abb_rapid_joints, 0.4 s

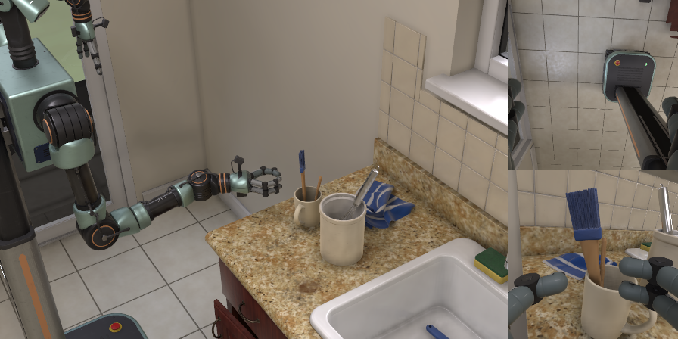R joints -3 3 101 -76 -29 157, 606 -363 134, 88 -47 2, -46 -87 18, 42, tips 0 -30 130, 12 29 131, -12 29 131. L joints 13 121 139 -59 76 -49, 314 327 316, 0 0 -100, 0 -100 0, 126, tips 0 75 145, 12 -74 147, -12 -74 147. Torso joints 802. Camera -253 -1779 1339, 39 72 -58, 86 -51 -5
T_ROB_R: MoveAbsJ [-3.3,3.1,100.6,-76.5,-29.0,157.2], vmax, fine, tool0;
T_ROB_R: g_MoveTo 42.4;
T_ROB_R: Set_thumb [0.0,-30.3,130.2];
T_ROB_R: Set_index [11.5,29.1,131.4];
T_ROB_R: Set_middle [-11.5,29.2,131.1];
T_ROB_L: MoveAbsJ [12.8,121.3,138.7,-59.0,76.5,-48.6], vmax, fine, tool0;
T_ROB_L: g_MoveTo 126.1;
T_ROB_L: Set_thumb [0.0,75.1,145.4];
T_ROB_L: Set_index [11.5,-74.1,146.5];
T_ROB_L: Set_middle [-11.5,-74.1,146.5];
Set_torso [801.6];

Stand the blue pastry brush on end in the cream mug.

T_ROB_R: MoveAbsJ [-14.5,-4.9,117.2,-73.3,-27.7,145.0], vmax, fine, tool0;
T_ROB_R: g_MoveTo 49.6;
T_ROB_R: Set_thumb [0.0,-33.7,130.7];
T_ROB_R: Set_index [11.5,33.0,131.9];
T_ROB_R: Set_middle [-11.5,33.0,131.6];
T_ROB_L: MoveAbsJ [12.4,121.8,138.6,-58.8,76.0,-48.9], vmax, fine, tool0;
